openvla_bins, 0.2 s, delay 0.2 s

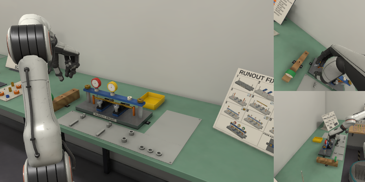R -351 -77 1274, 1 91 42, 48 -37 79, 29, tips 21 42 177, 34 91 178, 9 92 178, -14 57 94, -31 56 84. Base. Camera 651, 0 -91 -42

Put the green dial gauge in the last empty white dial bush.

102 143 136 127 128 129 54 128 128 128 128 128 128 128 128 128 128 128 128 128 128 128 128 128 128
